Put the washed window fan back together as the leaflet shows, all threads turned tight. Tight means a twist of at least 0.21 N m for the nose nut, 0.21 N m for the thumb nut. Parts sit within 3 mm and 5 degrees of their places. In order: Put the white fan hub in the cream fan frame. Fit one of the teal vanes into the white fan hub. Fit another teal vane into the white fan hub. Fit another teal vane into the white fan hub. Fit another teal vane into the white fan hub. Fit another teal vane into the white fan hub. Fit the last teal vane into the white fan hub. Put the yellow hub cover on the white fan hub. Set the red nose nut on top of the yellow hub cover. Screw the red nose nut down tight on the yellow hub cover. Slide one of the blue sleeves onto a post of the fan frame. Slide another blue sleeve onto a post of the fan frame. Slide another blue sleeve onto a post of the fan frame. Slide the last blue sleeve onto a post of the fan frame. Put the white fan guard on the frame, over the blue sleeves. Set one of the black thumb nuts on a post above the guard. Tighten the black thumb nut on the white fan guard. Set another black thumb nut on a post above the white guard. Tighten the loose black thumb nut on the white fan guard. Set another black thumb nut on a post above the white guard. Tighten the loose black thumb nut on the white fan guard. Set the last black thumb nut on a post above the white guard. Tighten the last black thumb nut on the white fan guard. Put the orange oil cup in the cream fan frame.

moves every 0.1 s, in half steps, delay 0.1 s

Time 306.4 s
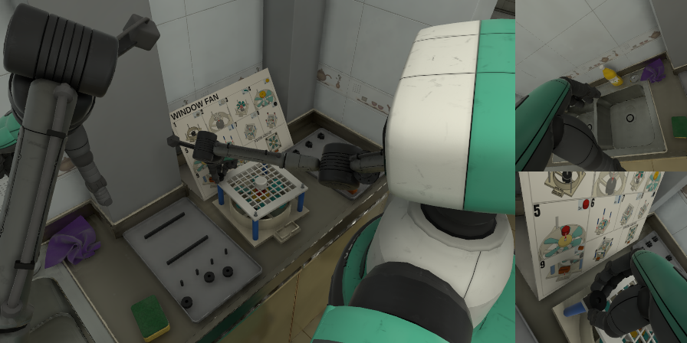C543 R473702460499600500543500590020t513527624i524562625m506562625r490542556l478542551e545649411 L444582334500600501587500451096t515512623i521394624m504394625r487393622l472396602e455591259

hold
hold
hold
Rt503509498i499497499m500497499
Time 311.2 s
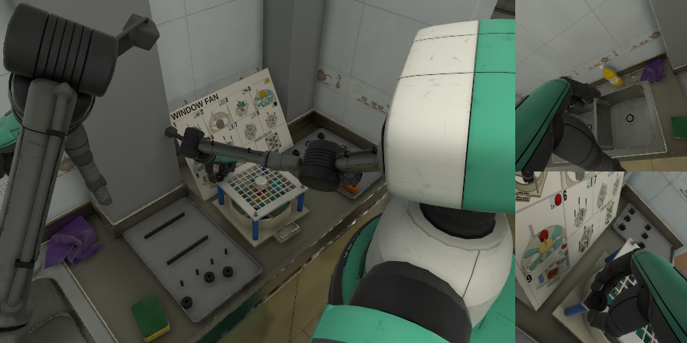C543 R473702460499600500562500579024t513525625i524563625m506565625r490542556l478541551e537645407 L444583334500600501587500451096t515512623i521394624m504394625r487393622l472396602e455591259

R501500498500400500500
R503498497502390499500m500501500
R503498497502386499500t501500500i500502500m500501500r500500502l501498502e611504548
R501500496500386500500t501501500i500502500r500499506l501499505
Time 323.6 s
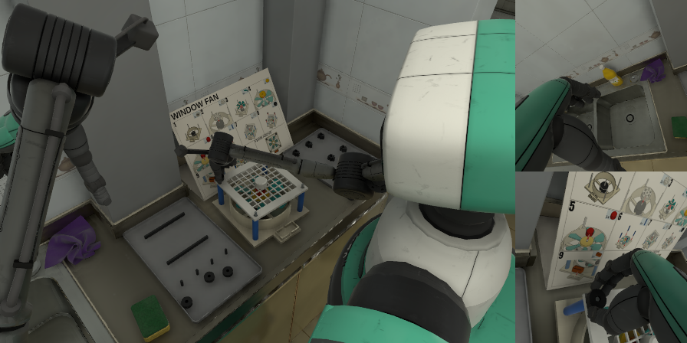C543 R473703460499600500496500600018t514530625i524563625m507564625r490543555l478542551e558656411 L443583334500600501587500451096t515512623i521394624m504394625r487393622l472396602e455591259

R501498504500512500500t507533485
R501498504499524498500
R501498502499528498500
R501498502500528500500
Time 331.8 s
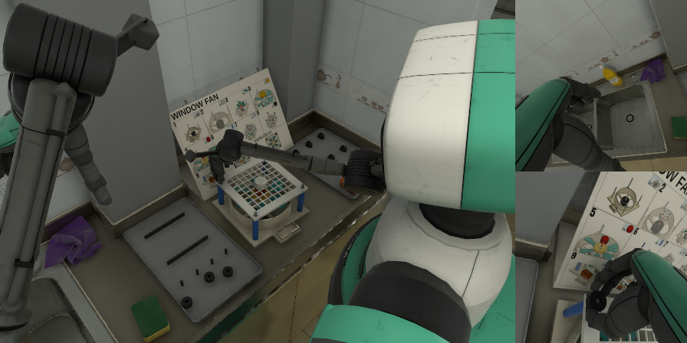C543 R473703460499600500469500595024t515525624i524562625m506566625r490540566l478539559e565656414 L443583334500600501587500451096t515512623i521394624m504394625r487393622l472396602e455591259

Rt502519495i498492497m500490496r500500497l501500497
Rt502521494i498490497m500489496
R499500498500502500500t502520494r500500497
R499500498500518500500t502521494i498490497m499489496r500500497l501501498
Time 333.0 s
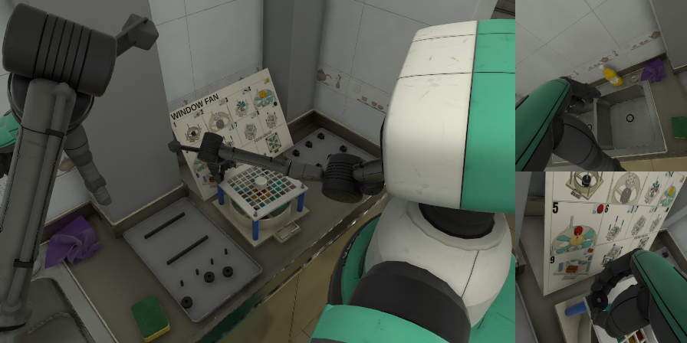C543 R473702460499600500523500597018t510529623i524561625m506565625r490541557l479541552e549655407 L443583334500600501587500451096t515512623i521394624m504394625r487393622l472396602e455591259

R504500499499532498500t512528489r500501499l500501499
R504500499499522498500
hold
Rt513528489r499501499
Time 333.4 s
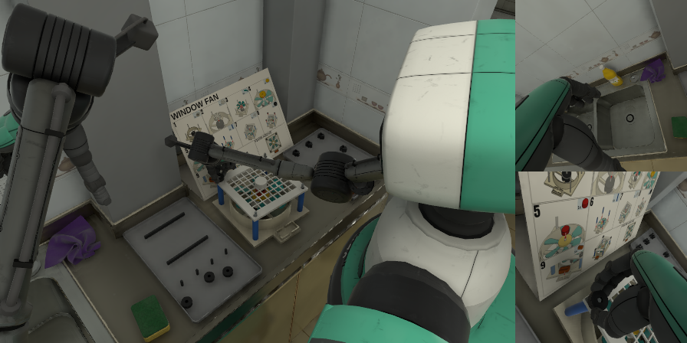C543 R473702460500600500538500593018t510530623i524561625m505565625r490542557l478542551e545652406 L443583334500600501587500451096t515512623i521394624m504394625r487393622l472396602e455591259

hold
Rt511521493i498490496m500487495
Rt504508498i499497499m500495498r501500500
Rt500499500i500501500m500501500
Rt500499500i500501500m500501500
Rt500498500i500502500m500501500
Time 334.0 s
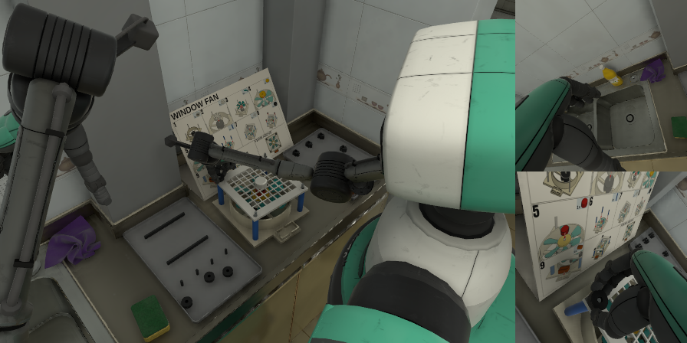C543 R473702460500600500538500592022t509528623i524563625m505567625r491542556l478542551e544652406 L443583334500600501587500451096t515512623i521394624m504394625r487393622l472396602e455591259

Rt501498500i499502500m500502500
Rt501494500i499506500m500505500r500499502l500499501
Rt503496501i499506500r499499502
Rt504497501i500506500m501502500r499499506l500498505
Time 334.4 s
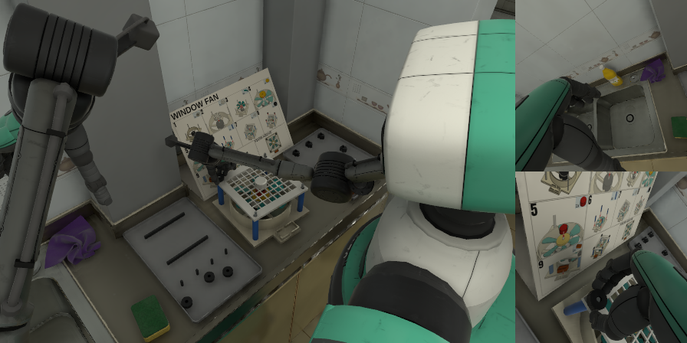C543 R473703460500600500538500592031t511523624i523569625m505571626r491541558l478541552e544652406 L443583334500600501587500451096t515512623i521394624m504394625r487393622l472396602e455591259

Ri500502501r500499504l500499503
Rt503500500l501498504
Ri500499500r500500502l501499504
hold
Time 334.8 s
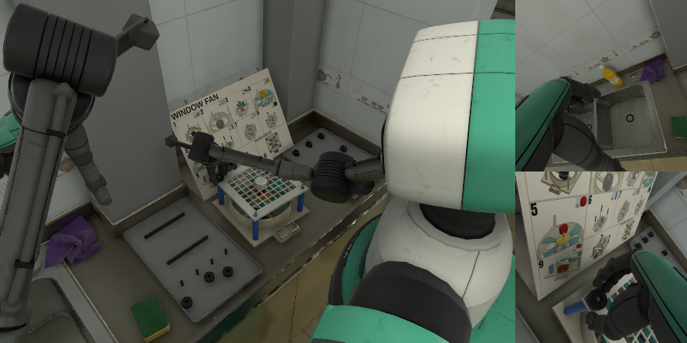C543 R473703460500600500538500592033t515523624i523571626m506571625r491540562l479539557e544652406 L443583334500600501587500451096t515512623i521394624m504394625r487393622l472396602e455591259

Rr500500502l500500503
Rr500500502
Rt500501500i500499500m500499500r500500503
Rt500504500i500498500m500498500r500500501
Rt500501500i500499500m500499500r500500501
hold
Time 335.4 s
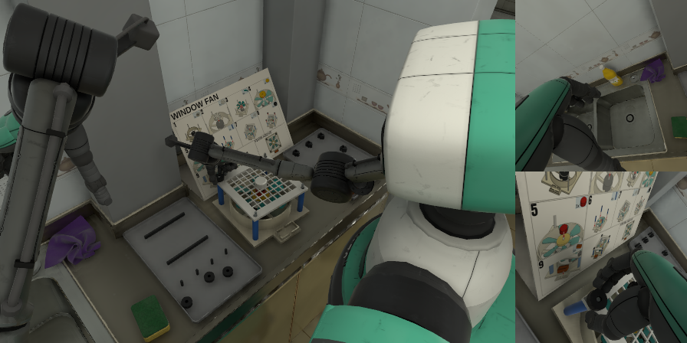C543 R473702460500600500538500592029t515525624i523569625m506570625r490540565l478539560e544652406 L443583334500600501587500451096t515512623i521394624m504394625r487393622l472396602e455591259

R500500500501496502500i500501500
R500500500501470502500
R502500499500442500500e563520523
R501500498500426500500
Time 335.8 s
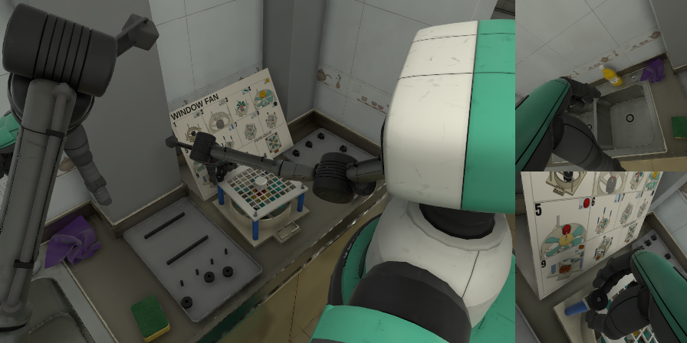C543 R473703460499600500530500595030t515524624i523570625m506570625r490540566l479539560e547654406 L443583334500600501587500451096t515512623i521394624m504394625r487393622l472396602e455591259

R502498499500428500500
R501498498501454502500
R500498500501482502500
hold
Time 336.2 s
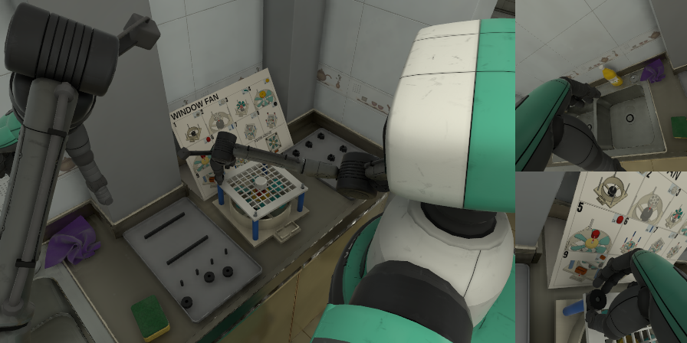C543 R473703459499600500484500599031t515524624i523570625m506570625r490540566l479539560e561657412 L444582334500600501587500451096t515512623i521394624m504394625r487393622l472396602e455591259

Rt500502500i500497500m500497500
Rt500504500i500495500m500495500
Rt500504500m500495500
Rt500504500i500495500m500495500
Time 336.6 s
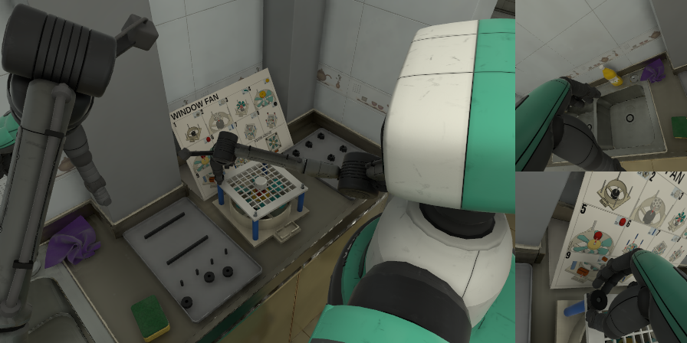C543 R473703460499600500483500599025t515526624i523566625m506566626r490540566l479539560e561657412 L443583334500600501587500451096t515512623i521394624m504394625r487393622l472396602e455591259

Rt500499500i500495500m500499499
Rt500501500i500499500m500498499
Rt501512497i499495498m500493497r500500499l500500499
Rt502524492i499490496m499488495r500500497l501500497
R501500498500504500500
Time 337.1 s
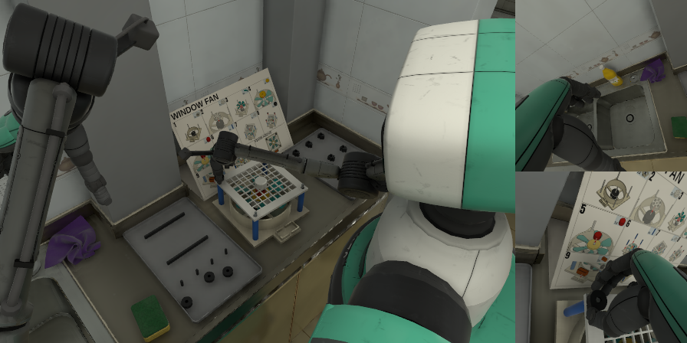C543 R473703460499600500483500599020t515528624i524563625m506565625r490540565l479539559e561657412 L443583334500600501587500451096t515512623i521394624m504394625r487393622l472396602e455591259

R502500499500522500500i499490497m500488496r500500497l501501497
R500498500500540500500i498490497m500487495r500500497l501501497
R500498500499542498500t502524492i497489496m500486494
R502500499499538498500t505527490i497488496m499484493r500500497l500500498
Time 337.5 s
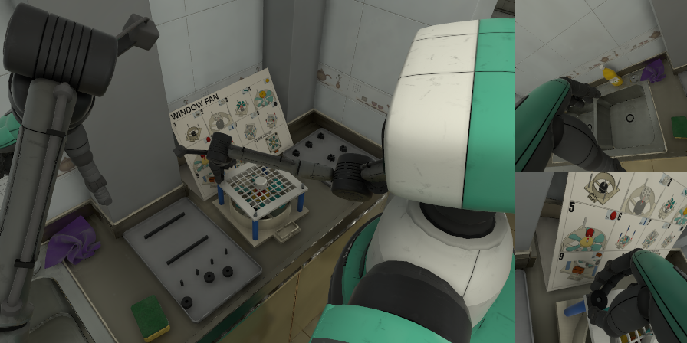C543 R473703460499600500502500600019t513529624i524562625m507565626r491540561l479540555e557656410 L443583334500600501587500451096t515512623i521394624m504394625r487393622l472396602e455591259

R502500499500534500500t507530488i497486495m499482492l500500498
R504500499498534501500i498487495r499501497l500500498
R504500499498534501500t510530488l500501498
R504500499499532498500
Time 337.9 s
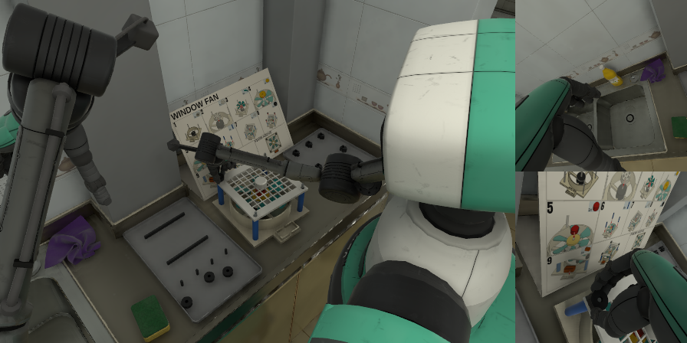C543 R473703460499600500529500596018t509530623i524561624m507565626r490541558l479540552e547654406 L443583334500600501587500451096t515512623i521394624m504394625r487393622l472396602e455591259

R504500499499522498500
Rt513530488i497488496m498481492r500501499l500501499
hold
Rt515530488r500501499
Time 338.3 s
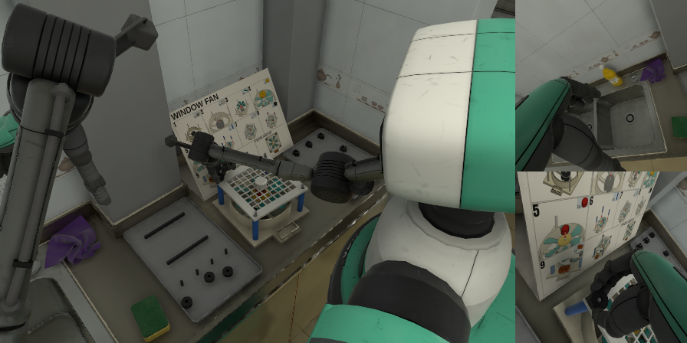C543 R473703460500600500538500593017t509530623i525561625m508565626r490542556l478542551e544652406 L443583334500600501587500451096t515512623i521394624m504394625r487393622l472396602e455591259

Rt512523493i497491497m498485494
Rt504508498i499497499m499495498
Rt500499500i500501500m500501500
Rt500499500
Rt501498500i500501500m500501500
R502500499500500500500t501498500i500502500m500502500
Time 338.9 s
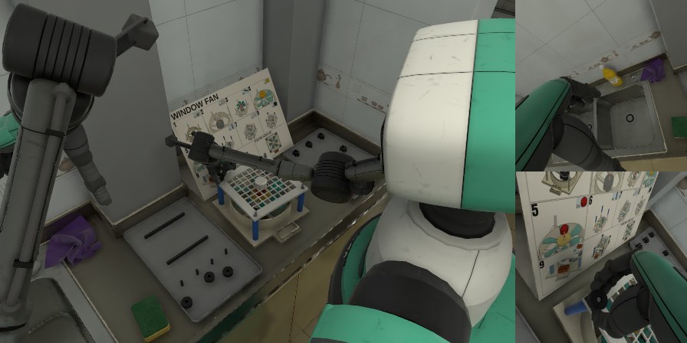C543 R473703460500600500538500592022t508528623i525563625m507567626r490542556l478542551e544652406 L443583334500600501587500451096t515512623i521394624m504394625r487393622l472396602e455591259

Rt502494500i500505500m500505500r500499502l500499501
Rt504495501i499507500l501498503
Rt504497501i499506500m499502499r500499506l501498505
Rt504499501i499503500
hold
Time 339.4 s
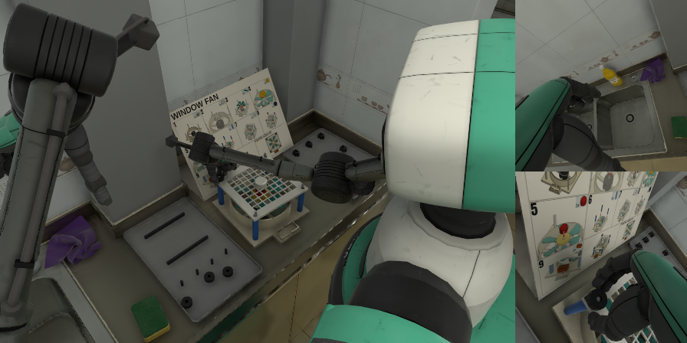C543 R473703460500600500538500592033t512523624i524570625m507572626r490541559l479540554e544652406 L443583334500600501587500451096t515512623i521394624m504394625r487393622l472396602e455591259

Rt502500500r500500502l500500502
Rr500500502
Rr500500502l500500502
Rr500500502
R500496500r500500502l500500502
R500476500
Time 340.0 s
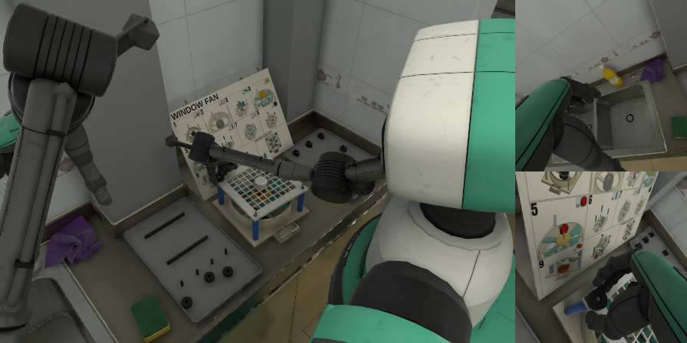C543 R473702460500600500538500593033t515523624i524571625m506571625r490541565l478539559e544652406 L443583334500600501587500451096t515512623i521394624m504394625r487393622l472396602e455591259

R501456498500498500500t500497500i500503500m500503500
R504462484500484500500e526510511
R505484469500470500500l501500500e545522510
R506498458500462500500
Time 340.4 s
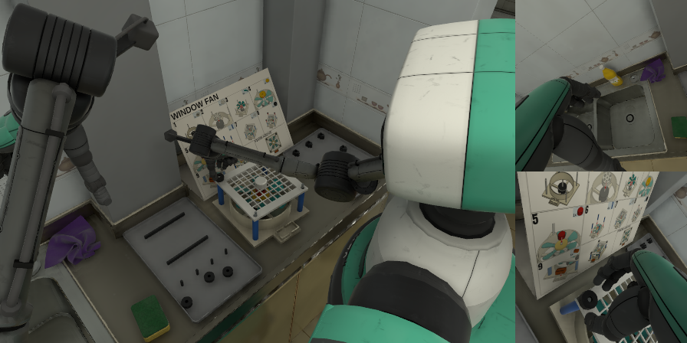C543 R474696456500600500528500596038t514520624i524574625m506574625r490541566l478539560e549654407 L443583334500600501587500451096t515512623i521394624m504394625r487393622l472396602e455591259

R506498458500462500500
R507498460500462500500
R505500461500462500500
R505502461500462500500
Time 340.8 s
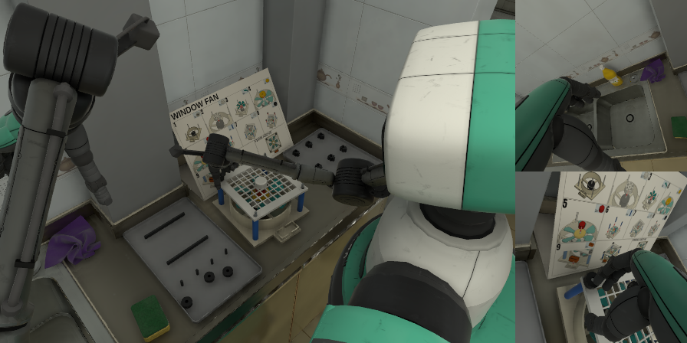C543 R475696448500600500500500600039t514520624i524574625m506574625r490541566l479539560e559659408 L443582334500600501587500451096t515512623i521394624m504394625r487393622l472396602e455591259

R505504461500462500500
R507504460500462500500
R507504460500462500500
R507506460500462500500
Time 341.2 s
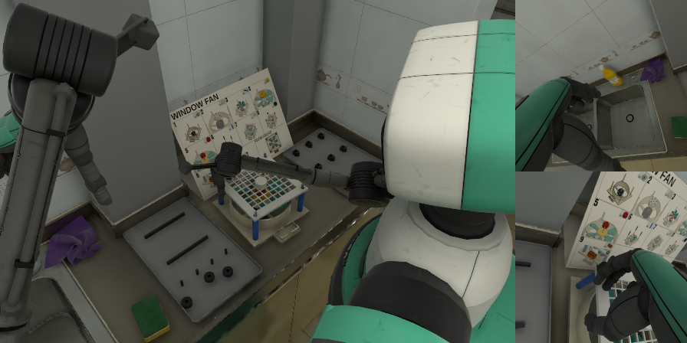C543 R476697439500600501472499596039t514520624i524574625m506574625r490541566l479539560e568661409 L443583334500600501587500451096t515512623i521394624m504394625r487393622l472396602e455591259

R505508461498462501500
R505510461498462501500e539494513
R505510461500462500500
R506512463501462502500
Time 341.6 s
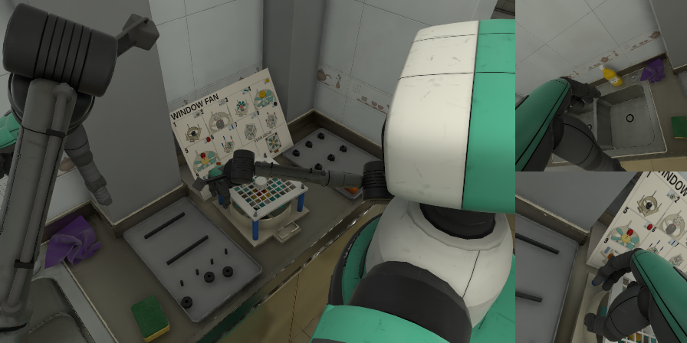C543 R477699432500600500449500586039t514520624i524574625m506574625r490541566l479539560e574661410 L443582334500600501587500451096t515512623i521394624m504394625r487393622l472396602e455591259

R506512463501462502500
R506512463500462500500
R506514463500462500500
R506516463498462501500
